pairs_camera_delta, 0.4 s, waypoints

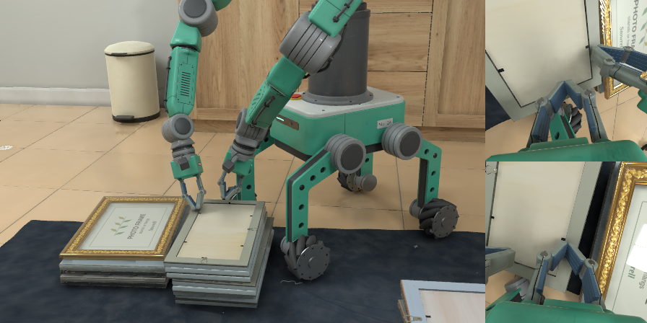R -126 121 1488, 24 97 -3, -95 24 20, 0. L -45 91 1494, -32 87 38, -93 -36 2, 0. Base. Camera 774, -3 -94 -35

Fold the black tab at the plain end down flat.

R: position x=+1 y=+5 z=+4 rotation rx=+0.1 ry=-0.1 rz=+0.1 | L: position x=+4 y=-4 z=+20 rotation rx=+0.0 ry=+0.0 rz=+0.1 | base forward=+0 left=+0 turn_left=+0.0
